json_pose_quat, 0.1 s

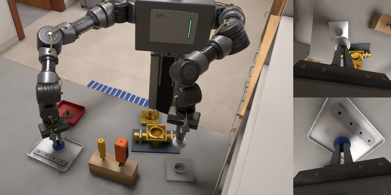R 583 -466 49, 0 0 -100, 55 -84 0, 10. L 628 56 223, 0 0 -100, -21 -98 0, 8. Base. Camera 1359 -41 1094, -73 -4 -69, -9 100 3
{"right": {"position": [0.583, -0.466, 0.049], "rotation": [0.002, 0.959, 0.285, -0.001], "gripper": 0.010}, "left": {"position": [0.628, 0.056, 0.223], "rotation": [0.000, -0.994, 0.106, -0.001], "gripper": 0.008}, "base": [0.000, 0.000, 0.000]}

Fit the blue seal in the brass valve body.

{"right": {"position": [0.579, -0.448, 0.083], "rotation": [0.002, 0.949, 0.315, 0.000], "gripper": 0.000}, "left": {"gripper": 0.000}}
